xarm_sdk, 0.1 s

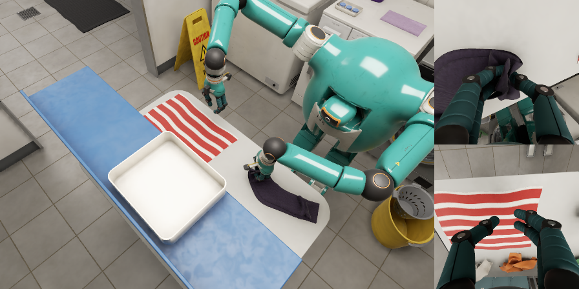R 393 -395 973, 0 0 -100, 1 100 0, 24, tips 0 -21 145, 12 20 147, -12 20 147. L 443 -101 864, -8 -15 -99, -47 -86 17, 0, tips 0 11 146, 12 -7 146, -12 -6 146. Base. Camera 929 112 1809, -41 -37 -83, -69 72 2
right.set_servo_cartesian([393.3, -394.6, 973.1, -180.0, 0.2, 179.5])
right.set_gripper_position(163)
right.move_thumb(0.0, -21.1, 145.2)
right.move_index(11.5, 20.4, 146.9)
right.move_middle(-11.5, 19.9, 146.8)
left.set_servo_cartesian([442.6, -101.2, 863.6, 170.1, -0.2, -28.8])
left.set_gripper_position(1)
left.move_thumb(0.0, 11.1, 145.8)
left.move_index(11.5, -6.6, 145.8)
left.move_middle(-11.5, -5.8, 146.5)
base.move(0.0, 0.0, 0.0)

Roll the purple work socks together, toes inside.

right.set_servo_cartesian([393.2, -394.7, 972.7, -179.9, 0.2, 179.5])
right.set_gripper_position(164)
right.move_thumb(0.0, -21.4, 145.6)
right.move_index(11.5, 20.3, 147.0)
right.move_middle(-11.5, 20.1, 146.9)
left.set_servo_cartesian([445.5, -95.8, 867.0, 163.2, -0.3, -27.6])
left.set_gripper_position(0)
left.move_thumb(0.0, -22.2, 125.1)
left.move_index(11.5, 17.5, 132.5)
left.move_middle(-11.5, 19.1, 132.4)
base.move(0.0, -0.1, 0.0)
